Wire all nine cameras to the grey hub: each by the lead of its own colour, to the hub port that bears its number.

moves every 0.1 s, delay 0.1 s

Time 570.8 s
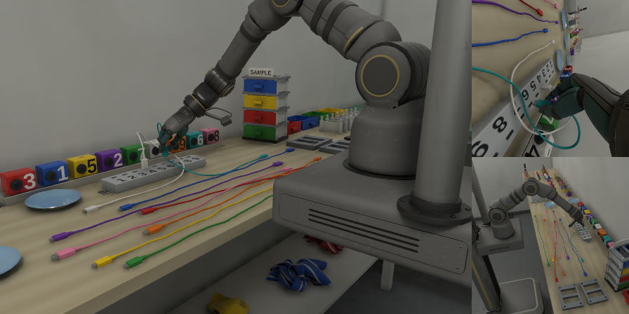C515 R457563507459585534436500423005t514527605i513552606m506538553e531475466

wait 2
R498501502501499501500
R497503503501498502500
R496505504501498502500
R496506504501498502500
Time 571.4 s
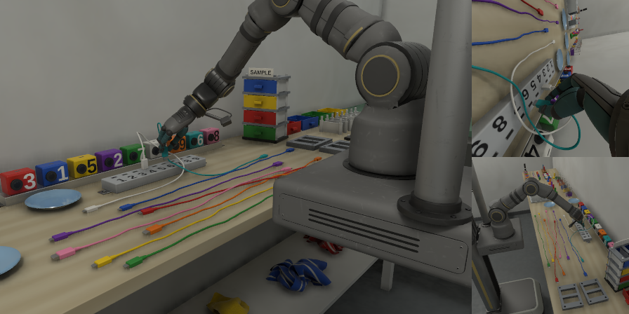C515 R457564508458584534437500422005t514527605i513552606m506537555e531475466

R497505503
R498504502
R500505501
R500506500
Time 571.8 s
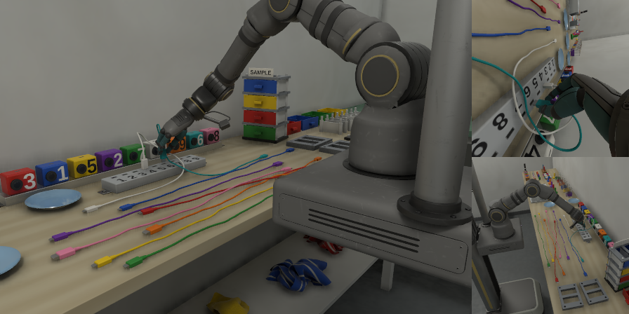C515 R456565509456583534438500421005t514527605i513552606m506537555e531477468

R500506500
R500506500
hold
Rt501506498i501494498m500500501
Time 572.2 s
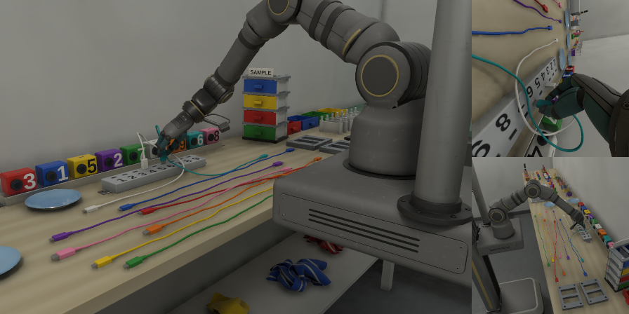C515 R456567509456583534438499421004t513527605i513552606m506537555e530478468

Rt501507498i501493498
Rt502508497i502492497m500501499
Rt502509497i502491497
Rt502510497i502489496m500501498
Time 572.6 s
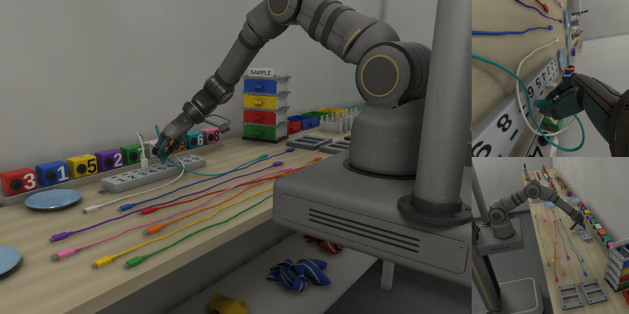C515 R456567509456583534438499421004t513528604i513552605m506537555e530479468

hold
R500502501500500500500t502513496i502486495
R499502502500501501500t503520492i503480492
R498503503499502501500t503522491i503478491
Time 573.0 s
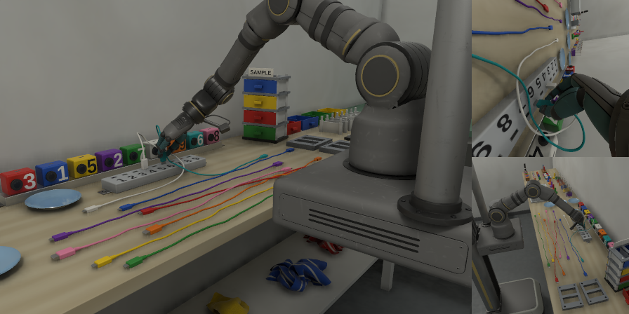C515 R456567509456583534438499421004t513528604i513551605m506538554e530479468

R498503503498503501500m500500499
R499503502498503501500i503478490
R503504500498503501500t504521492
R507504497499503501500
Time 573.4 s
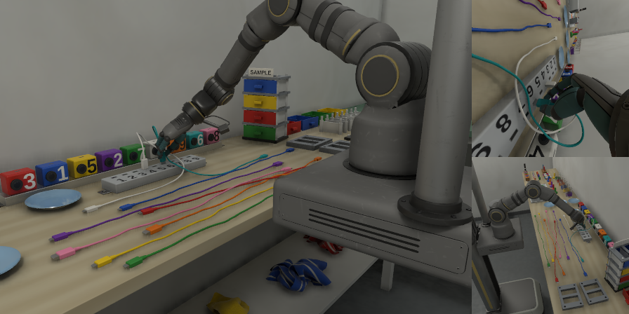C515 R455568509455583534437497423003t513529604i516552605m506538553e530479469

R507504496499502501500
R504504498498502501500
R498504503498502501500
R494504506498502501500
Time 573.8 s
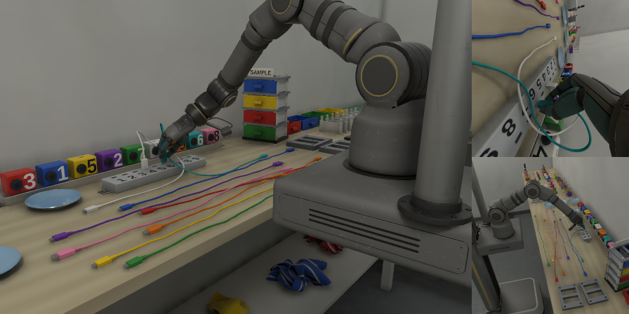C515 R457568508455583534435496424003t513529604i513551605m506538553e532478469

R494504506
R496505504499502501500
R502505499
R506505496498502501500
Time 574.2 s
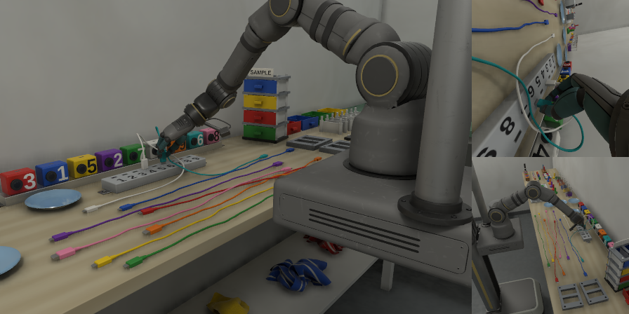C515 R455568509455583534433494426003t512529604i513551605m506538553e531480470

R506506496t506522491i504479491
R504506498498501501500
R499506502
R495506505498501500500
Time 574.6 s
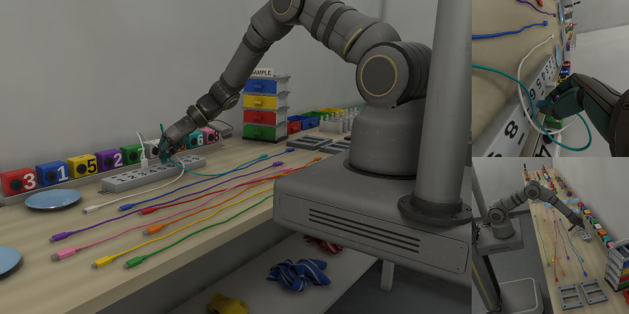C515 R457569508454582533432492427003t512529604i513551605m506538553e532479470

R495506505
R497507504498501500500
R501507500
R503507499499501501500
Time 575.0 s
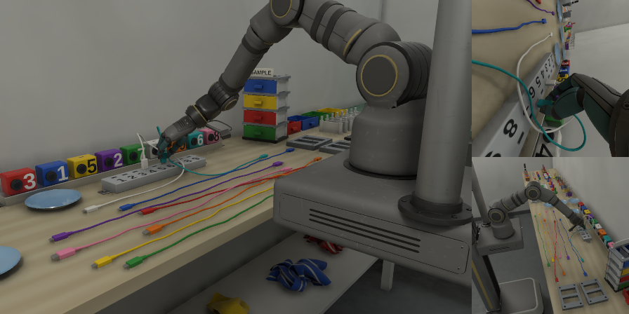C515 R456569509454583532432490427003t512529604i513551605m506538553e532480470

R502506499
hold
R500505501
hold
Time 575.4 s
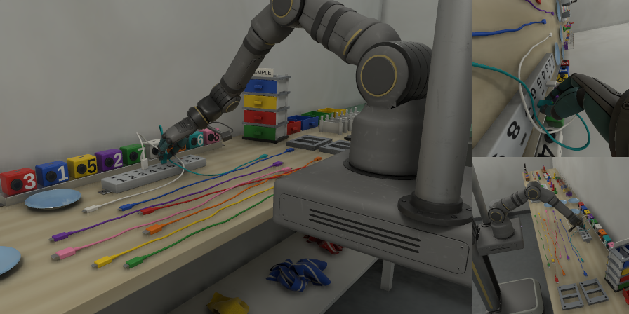C515 R456569509453582532432489428003t512529604i513551605m506538553e532480471

hold
R498505502
R497506503
R497506502499501500500
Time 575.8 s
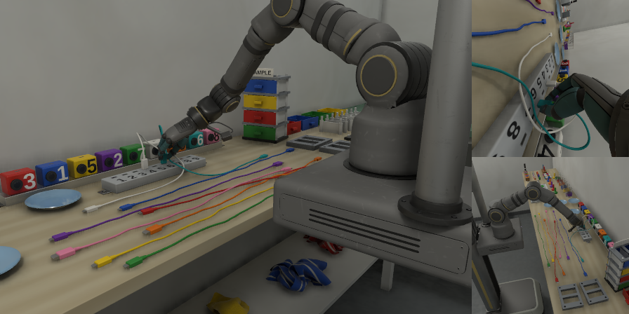C515 R456569509453582532431489428003t512529604i513551605m506538553e532480471

hold
R500506499
R501507498t507522490
R501507498499500500500
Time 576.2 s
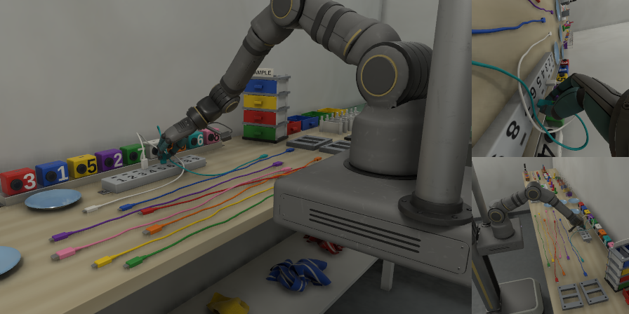C515 R456569509453582532431488429003t512529604i513551605m506538553e532480471

hold
R499507500
R498507501499501500500
hold
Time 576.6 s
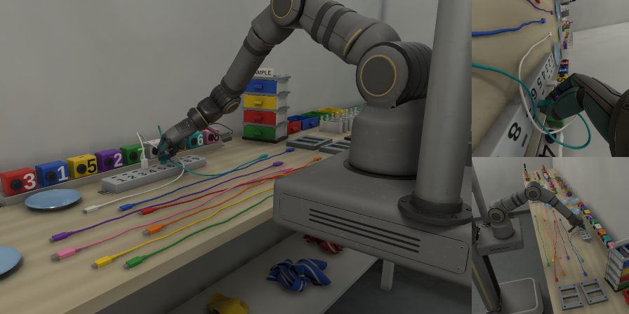C515 R456570509452582532431488429003t512529604i513551605m506538553e532480471

hold
R499507501499500500500
hold
hold
